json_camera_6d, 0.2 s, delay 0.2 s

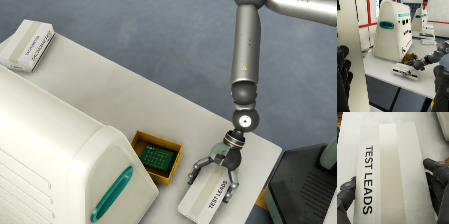R 123 225 1055, -41 88 24, -84 -47 29, 94, tips 0 -59 145, 23 53 147, 0 53 147, -23 53 147. L 539 204 662, -98 -12 14, 18 -79 59, 126, tips 0 76 145, 23 -74 147, 0 -74 147, -23 -74 147. Camera 1755, 3 -58 -81
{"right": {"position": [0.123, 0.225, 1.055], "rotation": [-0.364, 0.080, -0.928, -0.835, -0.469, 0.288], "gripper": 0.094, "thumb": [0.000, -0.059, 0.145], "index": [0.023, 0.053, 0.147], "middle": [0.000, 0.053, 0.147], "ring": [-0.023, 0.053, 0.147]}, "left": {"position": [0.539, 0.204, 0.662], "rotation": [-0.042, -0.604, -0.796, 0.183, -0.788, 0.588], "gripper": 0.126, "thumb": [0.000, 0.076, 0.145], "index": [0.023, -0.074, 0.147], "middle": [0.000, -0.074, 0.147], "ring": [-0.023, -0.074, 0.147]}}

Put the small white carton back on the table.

{"right": {"position": [0.122, 0.235, 1.068], "rotation": [-0.367, 0.077, -0.927, -0.833, -0.471, 0.291], "gripper": 0.088, "thumb": [0.000, -0.056, 0.145], "index": [0.023, 0.052, 0.147], "middle": [0.000, 0.052, 0.147], "ring": [-0.023, 0.051, 0.147]}, "left": {"position": [0.540, 0.203, 0.662], "rotation": [-0.039, -0.605, -0.795, 0.183, -0.787, 0.589], "gripper": 0.126, "thumb": [0.000, 0.076, 0.145], "index": [0.023, -0.074, 0.147], "middle": [0.000, -0.074, 0.147], "ring": [-0.023, -0.074, 0.147]}}
